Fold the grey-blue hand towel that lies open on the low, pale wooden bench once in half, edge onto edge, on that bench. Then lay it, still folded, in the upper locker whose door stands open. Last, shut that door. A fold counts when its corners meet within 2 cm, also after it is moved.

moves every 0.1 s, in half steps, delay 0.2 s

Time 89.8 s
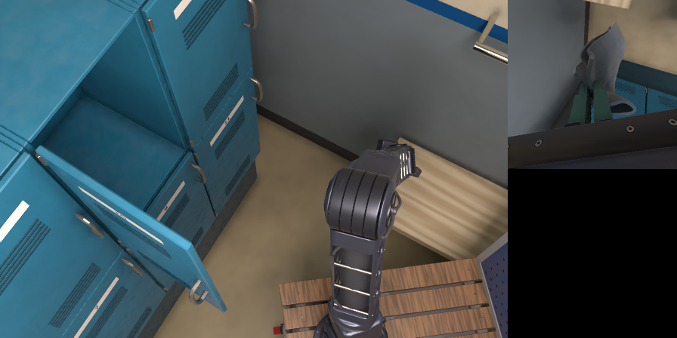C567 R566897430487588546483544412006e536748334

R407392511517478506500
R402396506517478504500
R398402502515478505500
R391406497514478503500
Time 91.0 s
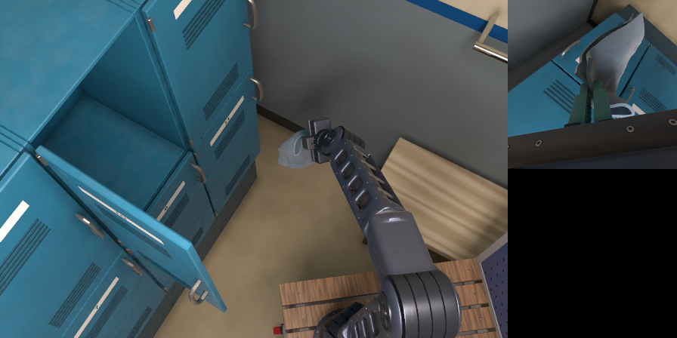C567 R510853426464577553515561422006e554743290

R374470446499474494500
R374476442497474492500
R373480440497474492500
R371480439495476490500
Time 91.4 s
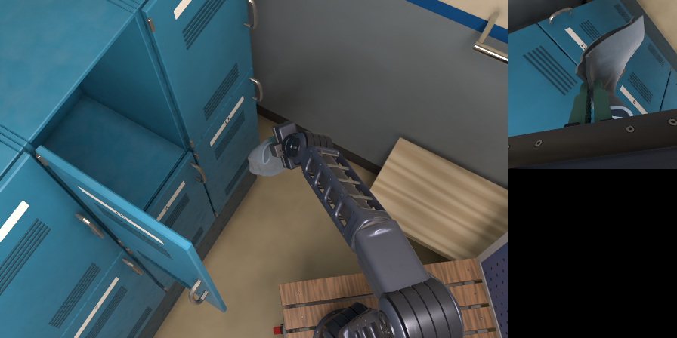C567 R488847417460579547529559425006e553743286

R373482438495476490500
R373484438495476490500
R373486440495474490500
R372488445495474490500
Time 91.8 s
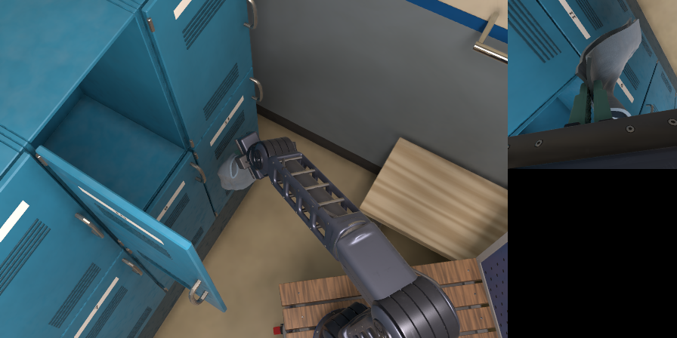C567 R466844407458582539543555429006e551743287

R371494453495474488500
R368502463493476489500
R367516477491476487500
R366526489488476485500
